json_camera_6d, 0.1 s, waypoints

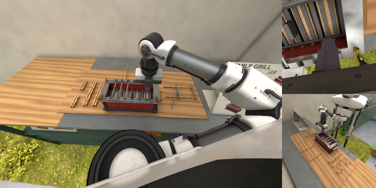R 33 -19 481, 0 60 80, 100 4 -3, 0. Base. Head -16 53. Camera 536, 0 -60 -80
{"arm": {"position": [0.033, -0.019, 0.481], "rotation": [0.052, -0.797, 0.601, 0.999, 0.041, -0.032], "gripper": 0.000}, "base": [0.000, 0.000, 0.000], "head": [-0.280, 0.921]}

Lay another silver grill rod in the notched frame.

{"arm": {"position": [0.067, -0.024, 0.471], "rotation": [0.133, -0.804, 0.580, 0.991, 0.107, -0.080], "gripper": 0.034}, "base": [0.000, 0.000, 0.000], "head": [-0.262, 0.911]}
